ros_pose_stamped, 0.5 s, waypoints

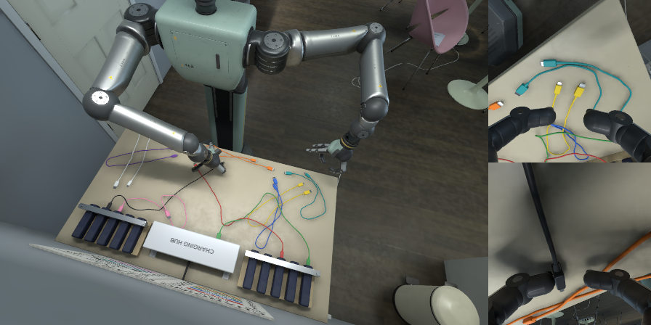R 310 103 8, -36 21 -91, -62 -78 6, 25, tips 0 -23 129, 23 103 129, 0 20 130, -23 103 129. L 259 566 136, 20 -15 -97, 62 78 1, 24, tips 0 22 129, 23 -102 129, 0 -20 130, -23 -101 131. Base. Camera 768 305 966, -46 -8 -89, -26 96 5
right_pose: {position: {x: 0.3095, y: 0.1033, z: 0.0082}, orientation: {x: -0.920, y: 0.328, z: 0.210, w: 0.041}}
right_gripper: {position: 0.0251}
right_thumb: {thumb_x: 0.0000, thumb_y: -0.0226, thumb_z: 0.1287}
right_index: {index_x: 0.0230, index_y: 0.1027, index_z: 0.1290}
right_middle: {middle_x: 0.0000, middle_y: 0.0203, middle_z: 0.1301}
right_ring: {ring_x: -0.0230, ring_y: 0.1025, ring_z: 0.1292}
left_pose: {position: {x: 0.2590, y: 0.5663, z: 0.1364}, orientation: {x: 0.328, y: 0.937, z: -0.036, w: 0.119}}
left_gripper: {position: 0.0241}
left_thumb: {thumb_x: 0.0000, thumb_y: 0.0218, thumb_z: 0.1289}
left_index: {index_x: 0.0230, index_y: -0.1022, index_z: 0.1291}
left_middle: {middle_x: 0.0000, middle_y: -0.0200, middle_z: 0.1305}
left_ring: {ring_x: -0.0230, ring_y: -0.1009, ring_z: 0.1308}
base: {forward: 0.0000, left: 0.0000, turn_left: 0.000}

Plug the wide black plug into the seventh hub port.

right_pose: {position: {x: 0.3137, y: 0.1089, z: 0.0077}, orientation: {x: -0.920, y: 0.328, z: 0.210, w: 0.041}}
right_gripper: {position: 0.0170}
right_thumb: {thumb_x: 0.0000, thumb_y: -0.0176, thumb_z: 0.1287}
right_index: {index_x: 0.0230, index_y: 0.1031, index_z: 0.1286}
right_middle: {middle_x: 0.0000, middle_y: 0.0163, middle_z: 0.1301}
right_ring: {ring_x: -0.0230, ring_y: 0.1026, ring_z: 0.1288}
left_pose: {position: {x: 0.2590, y: 0.5662, z: 0.1364}, orientation: {x: 0.328, y: 0.937, z: -0.036, w: 0.118}}
left_index: {index_x: 0.0230, index_y: -0.1023, index_z: 0.1290}
left_middle: {middle_x: 0.0000, middle_y: -0.0201, middle_z: 0.1304}
left_ring: {ring_x: -0.0230, ring_y: -0.1031, ring_z: 0.1286}
